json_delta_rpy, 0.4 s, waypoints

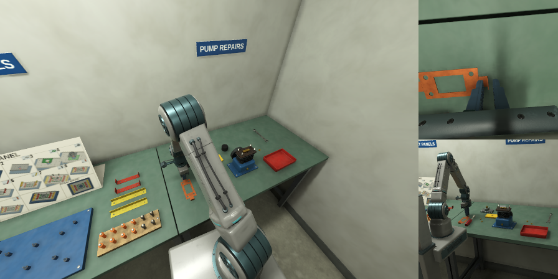R 504 96 25, 0 0 -100, 100 10 0, 15. Base. Head -20 41. Camera 4 121 726, 71 -26 -66, -35 -94 0

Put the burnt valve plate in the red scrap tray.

{"arm": {"position": {"x": -3.9, "y": -29.3, "z": 87.3}, "rotation": {"roll": -0.2, "pitch": 0.0, "yaw": -0.2}, "grip": 0.48}}
